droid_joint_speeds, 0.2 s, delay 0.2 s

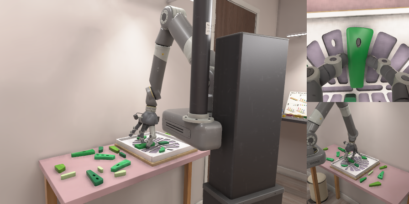R joints -8 36 0 125 22 26 -35, 468 108 903, -5 18 -98, 99 17 -1, 30, tips 0 -29 177, 30 126 156, 0 24 178, -30 125 157. Torso joints 859. Base. Camera -535 515 1259, 91 -41 -12, -41 -91 1

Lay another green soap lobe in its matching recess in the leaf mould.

[0.00, 0.00, 0.00, 0.00, 0.00, 0.00, 0.00, 0.63, 0.000, -0.011, -0.002, 0.000, 0.000, 0.000, 0.000, 0.013, 0.000, 0.000, 0.000, 0.000, 0.000, 0.000, 0.000, 0.00]
